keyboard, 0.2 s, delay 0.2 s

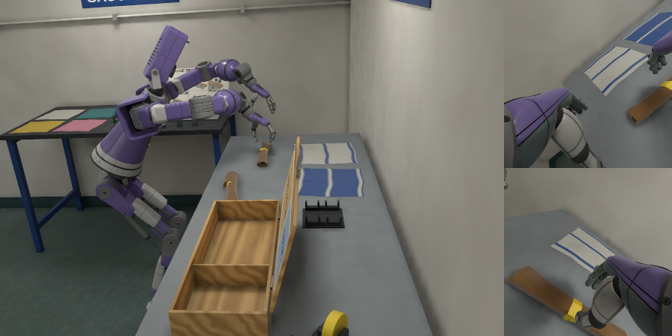R 8 681 2097, 0 100 0, 100 0 -9, 51, tips 15 18 124, 21 83 126, 4 85 125, -12 83 122. L 10 604 2331, -8 100 1, -98 -9 19, 96, tips 15 12 123, 21 -106 124, 4 -107 125, -13 -107 122. Base. Camera 1628, -2 37 93, 100 6 0

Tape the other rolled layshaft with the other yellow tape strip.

R> f13 z3 thumb 0 -5 1 index 0 2 0 middle 0 1 1
